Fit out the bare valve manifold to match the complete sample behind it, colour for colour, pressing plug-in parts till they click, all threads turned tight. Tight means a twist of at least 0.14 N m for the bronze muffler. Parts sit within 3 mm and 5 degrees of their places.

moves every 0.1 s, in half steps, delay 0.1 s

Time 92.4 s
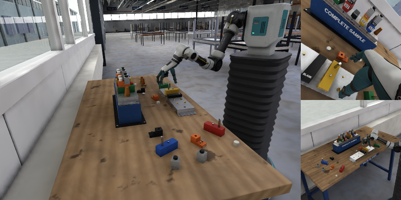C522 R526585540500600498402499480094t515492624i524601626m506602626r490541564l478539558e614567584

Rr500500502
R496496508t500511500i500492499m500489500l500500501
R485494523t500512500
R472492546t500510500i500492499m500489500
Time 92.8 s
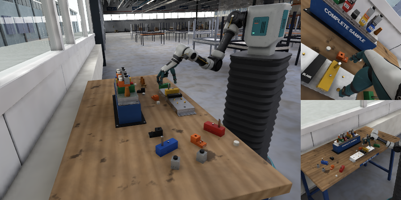C522 R526585540500600498402499480089t515495625i524598627m506599626r490540566l479539559e613567584

R459490565t500509500i500491500m500488500
R448488581t500511500i500488500m500488500
R442488590501500502500t500511500i500489500m500488500
R438488595t500509500i500489500m500489500
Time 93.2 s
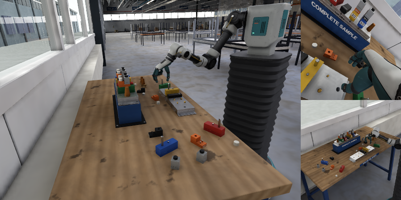C522 R516584554500600498402499480055t515511625i524582626m506581626r490540566l478539560e606565595

R437488596t500509500i500495500m500494500
R436488595t500502500i500494500m500496500
R437490596500500500500t500503500
R438492595t500503499m500497499
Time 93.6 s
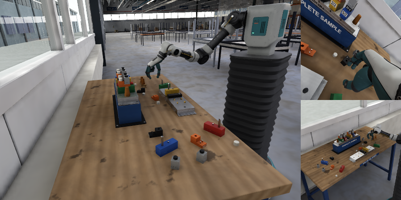C522 R503583573500600499402499480039t515519625i524574626m506572626r490540566l478539560e598557611

R438494595501500502500t501511498i499494499m500495498r500500498l501500498
R439498592t500501500i500499500m500501500r500499500l501500500
R444504586i500501500m500502501
R457512566m500503501r500500501l500500501
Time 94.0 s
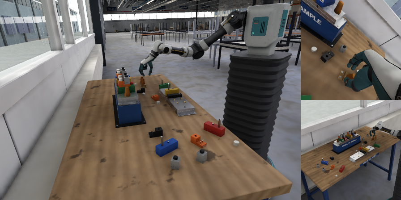C522 R490583592500600499402500480030t515525624i524570625m506570625r490540565l479539559e591548620

R473520545
R488518521
R498508507503500500500
hold
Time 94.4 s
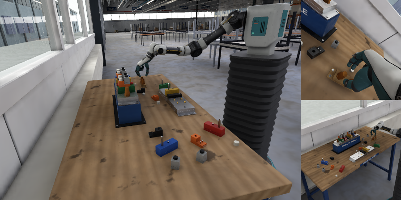C522 R484587600500600499402499480035t515522625i524572625m506572625r490540566l479539560e588544620

hold
R506508498
R505522496
R505536496500498500500
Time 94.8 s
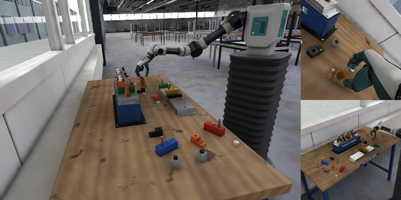C522 R484588600500600500402500480035t515522625i524572625m506572625r490540566l479539560e588544619

R503538498
R503532500
R503522500
R504510499
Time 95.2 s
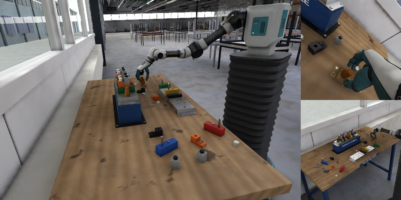C522 R484596600500600500402500479035t515522625i524572625m506572625r490540566l479539560e588546617

hold
hold
hold
Rt500507500i500495500m500495500
hold
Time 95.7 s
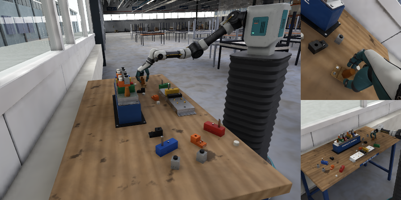C522 R484597600500600500402500479035t515522625i524572625m506572625r490540566l479539560e588546616

Rt500506500i500494500m500495500
Rt500505500i500494500m500495500
Rt500505500i500494500m500495500
Rt500505500i500494500m500495500
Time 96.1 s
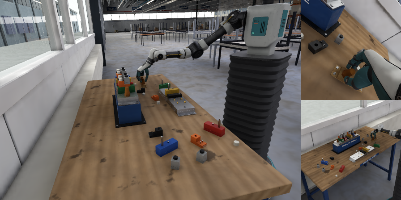C522 R484597600500600500402500479020t515530625i524564626m506565626r490540566l479539560e588546616

Rt500501500m500497500
Rt501508497i499496498m500496498r500500499l500500499
Rt501517494i498493497m500493496r500500497l500500497
Rt502523491i498491496m499491495l501500497
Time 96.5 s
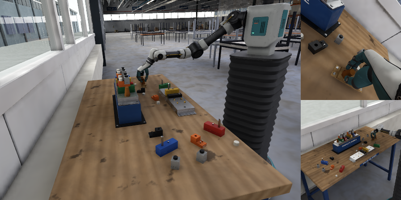C522 R484597600500600500402500479016t515531625i524561625m506562625r490540566l479539559e588546616

R504484499t502521493i498490497r500500497
R504464499t502520493m500490496r500500497l501501497
R510446493500490500500
R525440479500472500500i499489496r500500497l500500498
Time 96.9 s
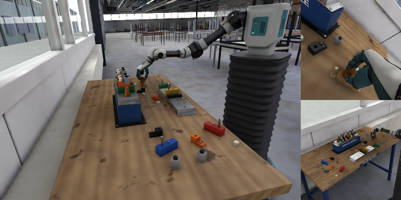C522 R484594600500600500402500479014t515533624i523561625m506563625r490540562l479540555e588546617

R538446464500452500500r500501497l500500498
R547460456500440500500
R550472450499434498500
R550482450499434498500i498490497r500501498l500501498
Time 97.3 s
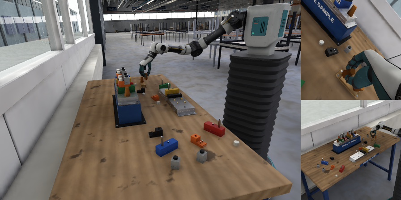C522 R491585593499600501414500448014t515533624i525561625m507563625r490541559l479540553e589544625

R550484450497432500500
R550488450498432501500
R552488449500432500500r500501499l500501499
R552492449499434498500
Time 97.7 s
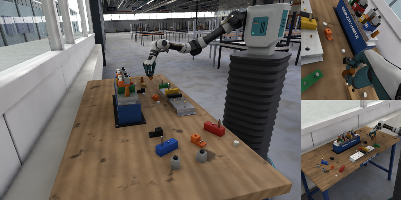C522 R501583583499600500446500416014t515533624i525561625m507563625r490541557l478541551e589542627

R551494448499432498500
R550496450499434498500
R551496448499432498500
R550498450500434500500
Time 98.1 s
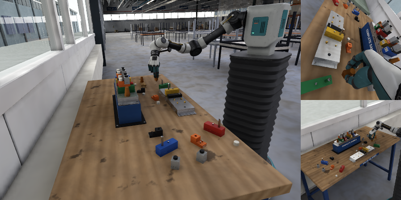C522 R509583574499600500483500401014t515533624i525561625m507563625r490542556l478542551e587543621

R550500450500434500500
R552504452500434500500
R550506453499436498500
R548512454499438498500
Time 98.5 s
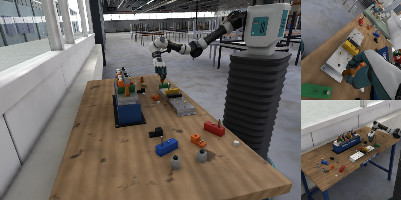C522 R520584563499600500534500406014t515533624i525561625m507563625r490542556l478542551e585543609

R538518464500452500500
R527526475500468500500
R514524489500486500500
R508512497502494499500
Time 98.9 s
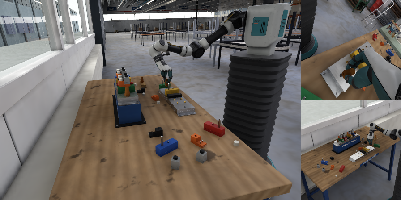C522 R526589557500600499560499420014t515533624i525561625m507563625r490542556l478542551e584543598

hold
hold
hold
R501502502499502498500
R501506502496502498500t503520493i497490496m499489495r499501499
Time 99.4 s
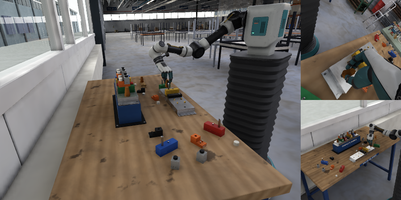C522 R526590557501600500561499421014t515533624i525561625m507563625r490542556l478542551e584543596

R501508502
R503506500
R503506500
R504506499
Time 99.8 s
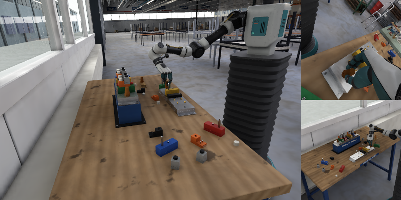C522 R526592557502600498561497420014t515533624i524561625m506563625r490543556l478542551e584542595

R504506502
R504504502
R503500500500500500500
hold
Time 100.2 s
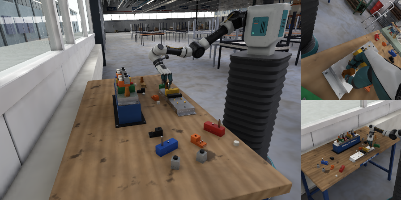C522 R526594557502600498561497420014t516533624i524561625m506563625r490543556l478542551e584543595

hold
R503498498502500503500
R505498496504508505500
R503498498505542504500
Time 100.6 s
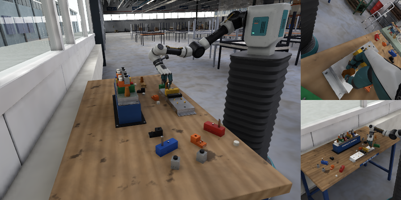C522 R526594557501600498561498421014t516533624i524561625m506563625r490543556l478542551e584543595

R503498498502578503500
R502498499501600502500
R502498499498606501500
R502498499498608501500
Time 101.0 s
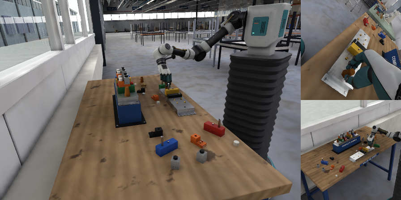C522 R526594557499600501522501402014t517533624i524561625m506562625r490543556l478542551e591552608

R502498499498608501500t500520493m499490496
R502498499500606500500
R500498497500608500500
R499498498501610502500
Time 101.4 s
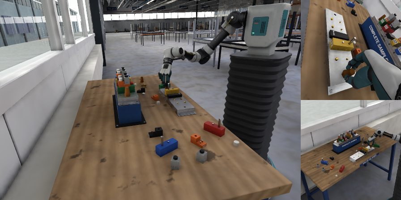C522 R527594557500600501452501412014t516533624i524561625m506562625r490543556l478542551e603560619

R500498500501610502500
R500498500501610502500
R500498500503610500500
R500496500503608500500
